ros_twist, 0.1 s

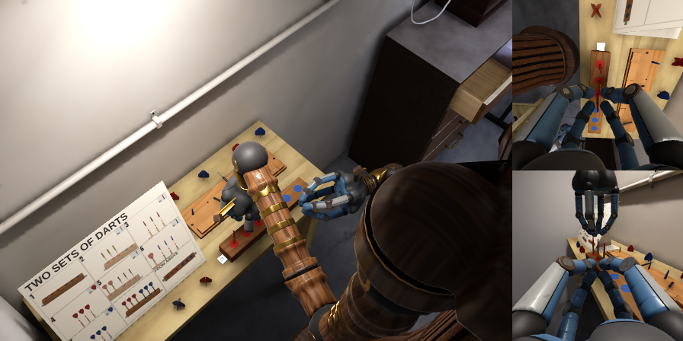R 442 -78 110, 42 91 -2, 64 -31 -71, 15, tips 0 -17 179, 17 0 179, 0 17 179, -17 0 179. L 515 91 156, 1 0 -100, 65 76 0, 22, tips 0 21 179, 21 0 179, 0 -20 179, -20 0 179. Base. Camera 46 576 1431, 37 -40 -84, -70 -71 3

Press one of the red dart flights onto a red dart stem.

right_twist: {linear: {x: 0.001, y: 0.003, z: 0.000}, angular: {x: 0.00, y: 0.00, z: 0.00}}
right_gripper: {position: 0.015}
right_thumb: {thumb_x: 0.000, thumb_y: 0.000, thumb_z: 0.000}
right_index: {index_x: 0.000, index_y: 0.000, index_z: 0.000}
right_middle: {middle_x: 0.000, middle_y: 0.000, middle_z: 0.000}
right_ring: {ring_x: 0.000, ring_y: 0.000, ring_z: 0.000}
left_twist: {linear: {x: -0.027, y: 0.273, z: 0.002}, angular: {x: -0.01, y: -0.05, z: 1.05}}
left_gripper: {position: 0.022}
left_thumb: {thumb_x: 0.000, thumb_y: 0.000, thumb_z: 0.000}
left_index: {index_x: 0.000, index_y: 0.000, index_z: 0.000}
left_middle: {middle_x: 0.000, middle_y: 0.000, middle_z: 0.000}
left_ring: {ring_x: 0.000, ring_y: 0.000, ring_z: 0.000}
cmd_vel: {linear: {x: 0.000, y: 0.000}, angular: {z: 0.00}}
